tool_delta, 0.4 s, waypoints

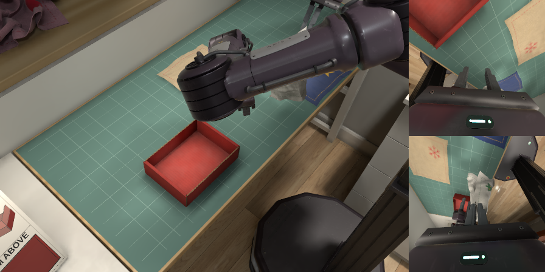R 298 661 894, -27 91 -31, 91 13 -41, 4. L 142 846 772, 18 95 24, -13 -21 97, 38. Base. Camera 979, 2 79 61, 100 -3 0

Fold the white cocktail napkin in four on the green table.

R498499499501500466496 L494500497497494490503 B500500500
